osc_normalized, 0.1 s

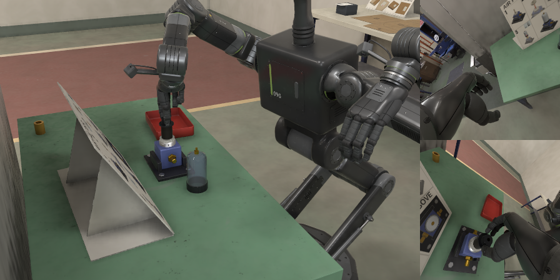R 497 -68 156, 0 0 -100, -41 -91 0, 30, tips 15 24 124, 24 69 126, 6 70 125, -10 40 65, -22 39 59. L 350 458 242, 0 0 -100, -100 0 0, 52, tips 15 -13 124, 21 -80 125, 4 -80 125, -12 -81 122, -28 -83 109. Base. Camera 1032 918 652, -51 -73 -45, -82 57 0

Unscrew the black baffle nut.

[-0.002, 0.006, 0.005, 0.006, -0.005, -0.071, 0.54, 0.000, 0.000, 0.000, 0.000, -0.016, 0.000, 0.000, -0.011, 0.000, 0.000, 0.000, 0.000, 0.000, 0.000, 0.000, -0.001, 0.002, 0.000, 0.000, 0.000, 0.000, -0.09, 0.000, 0.000, 0.000, 0.000, 0.000, 0.000, 0.000, 0.000, 0.000, 0.000, 0.000, 0.000, 0.000, 0.000, 0.000, 0.000, 0.000, 0.000]
